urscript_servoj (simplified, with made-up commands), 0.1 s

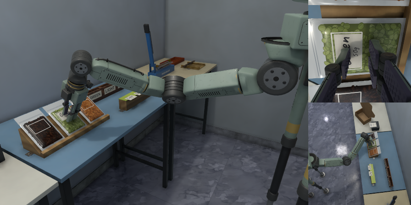R joints 13 69 -49 68 31 -96 -46, 957 112 86, 45 -9 -89, -87 18 -45, 27. Torso joints 575. Base. Camera 377 769 484, 29 -87 -40, -95 -32 0
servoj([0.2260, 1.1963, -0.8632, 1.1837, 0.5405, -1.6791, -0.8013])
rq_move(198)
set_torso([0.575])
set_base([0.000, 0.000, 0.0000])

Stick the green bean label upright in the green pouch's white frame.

servoj([0.2447, 1.1917, -0.8580, 1.2379, 0.5453, -1.7220, -0.7927])
rq_move(203)
set_base([0.000, 0.000, -0.0001])
